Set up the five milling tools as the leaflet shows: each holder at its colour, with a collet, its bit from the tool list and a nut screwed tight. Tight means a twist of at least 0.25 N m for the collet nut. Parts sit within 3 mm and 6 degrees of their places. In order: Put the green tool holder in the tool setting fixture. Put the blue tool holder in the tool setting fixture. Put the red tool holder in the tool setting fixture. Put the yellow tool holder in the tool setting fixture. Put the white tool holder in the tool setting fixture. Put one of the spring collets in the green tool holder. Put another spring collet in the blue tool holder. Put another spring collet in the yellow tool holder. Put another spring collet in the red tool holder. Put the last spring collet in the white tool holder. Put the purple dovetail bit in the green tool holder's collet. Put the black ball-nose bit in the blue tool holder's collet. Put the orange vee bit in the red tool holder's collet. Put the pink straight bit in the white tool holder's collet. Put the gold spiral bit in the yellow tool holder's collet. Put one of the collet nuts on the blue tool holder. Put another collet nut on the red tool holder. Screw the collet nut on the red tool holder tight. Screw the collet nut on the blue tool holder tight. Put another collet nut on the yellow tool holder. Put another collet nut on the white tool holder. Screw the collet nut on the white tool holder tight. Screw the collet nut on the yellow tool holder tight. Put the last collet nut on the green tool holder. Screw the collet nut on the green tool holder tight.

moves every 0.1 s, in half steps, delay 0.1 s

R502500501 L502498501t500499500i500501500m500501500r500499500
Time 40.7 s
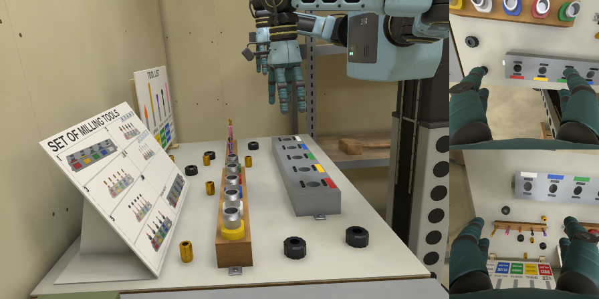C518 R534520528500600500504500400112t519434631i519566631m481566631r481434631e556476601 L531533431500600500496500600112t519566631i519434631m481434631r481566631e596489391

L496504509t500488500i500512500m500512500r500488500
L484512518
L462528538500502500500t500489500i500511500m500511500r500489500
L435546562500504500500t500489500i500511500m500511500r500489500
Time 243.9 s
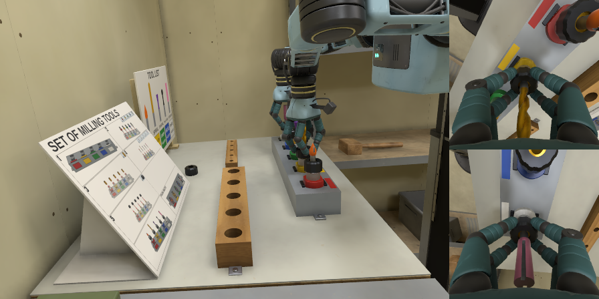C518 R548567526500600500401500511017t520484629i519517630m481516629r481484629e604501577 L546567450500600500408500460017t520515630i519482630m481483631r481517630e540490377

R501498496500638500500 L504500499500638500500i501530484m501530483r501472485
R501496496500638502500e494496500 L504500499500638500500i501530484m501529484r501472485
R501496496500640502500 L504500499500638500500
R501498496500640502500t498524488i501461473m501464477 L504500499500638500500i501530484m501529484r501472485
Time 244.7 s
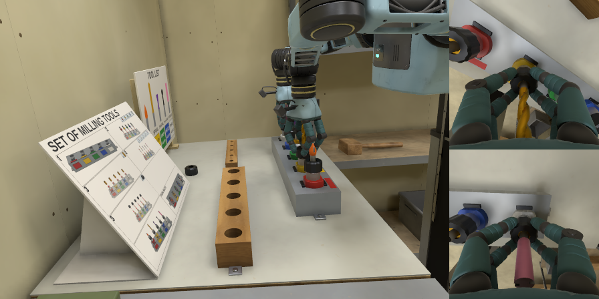C518 R549567525500600501519499598017t520484629i519517630m481516630r481484629e604501577 L546567450500600500468500595017t520515630i519482630m481484630r481516630e540488378

L504498499500548500500i501530484m501529484r501473485
Li502530484m502529484r502473485
Lt498485494i502526487m502526487r502476488
Lt498484493i502528485m502528485r502474486
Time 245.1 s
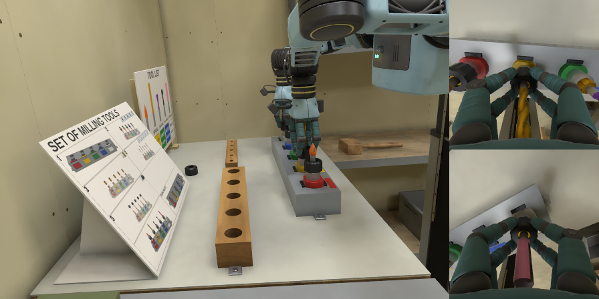C518 R549567525500600500548500587017t520484629i519517630m481516630r481484629e604501577 L546567450500600499499501600017t520515630i519482630m481484631r481516630e540488378

Lt498483492i502530484m502529484r502472485
Rt499513495i501478490m501480491r501521490 Lt499491497i501516494m501516494r501485494
R500496498500498502500t500499500i500499500m500501500r500501500 L501500498502498500500t500499500i500499500m500500499r500501500
R500496498500496502500t500498500i500502500m500502500r500498500 L501500498500494500500t500502500i500498500m500498500r500502500
R500498498500492500500t500496500i500504500m500504500r500496500 L501500498500490500500t500504500i500496500m500496500r500504500
R501498498500466500500t499494500i500505500m500506500r500494500 L501502498500464500500t499508500i500494500m500493500r500507500
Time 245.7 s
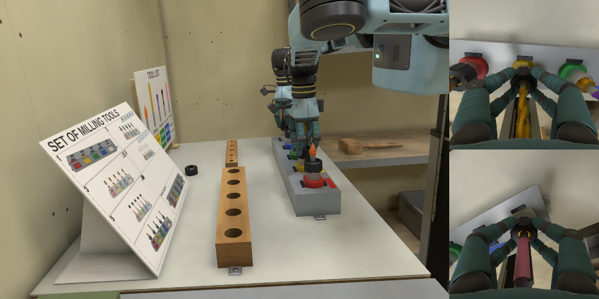C518 R549567525500600500547500588023t520481629i519520630m481519630r481481630e604501577 L546567450500600500497500600023t520518630i519479631m481481631r481519631e540488378

R501498498500426500500t499492501i500506500m500507500r500493500 L501502498500422500500t499509500i500493500m500492500r500508500e500498498
R501500498500390500500t499495502m500507501r500493501 L501502498500382500500i500496500m500494500
R501500498500372500500m500503501r500496501 L501502498500362500500t499502501m500498500r500503501
R502500500500366500500i500501501 L502502500500354500500e500502498
